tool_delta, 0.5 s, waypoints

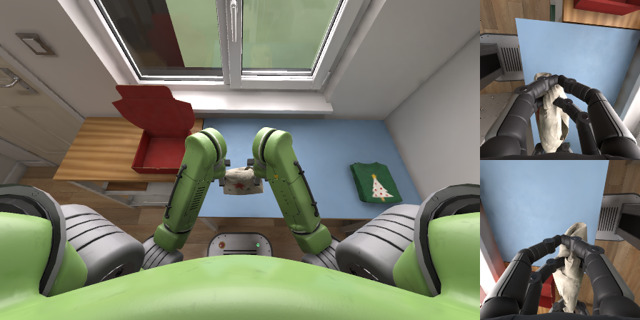R 77 583 264, 1 98 20, 0 20 -98, 0, tips 18 -2 147, 18 6 148, -18 25 145, -18 5 142. L -76 584 263, 0 98 21, 0 -21 98, 0, tips 18 1 147, 18 -8 148, -18 -26 144, -18 -6 143. Base. Head 0 62. Camera 859, 0 88 47, 100 0 0

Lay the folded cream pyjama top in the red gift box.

R504500500499500500500t500531479i500456465m500461480r500530474 L496501500501500500500t500469478i500544466m500537483r500469473 B500518499
